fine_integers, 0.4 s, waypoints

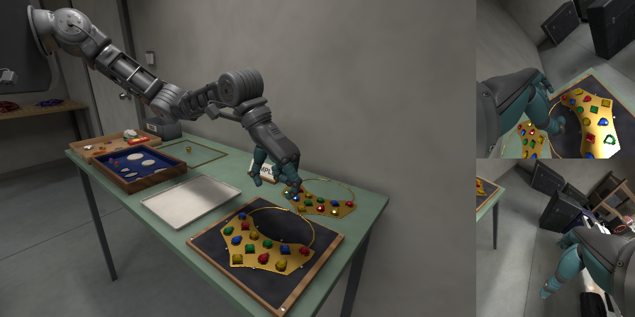R 383 70 203, 0 0 -100, 100 0 0, 96, tips 15 -12 123, 21 106 124, 4 106 125, -13 107 122. L 592 575 140, -1 0 -100, -94 -35 1, 40, tips 15 -10 116, 15 -85 117, 6 -44 74, -10 -40 66. Base. Camera 948 322 394, -83 40 -39, 44 90 -2
38285,6963,20316,22215,22211,-2,9600,1494,-1202,12307,2111,10564,12424,395,10632,12533,-1255,10667,12163,59162,57542,13995,25710,-17895,-134,3953,1512,-959,11573,1471,-8453,11698,594,-4372,7438,-992,-4038,6585,0,0,0

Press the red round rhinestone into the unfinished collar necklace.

done
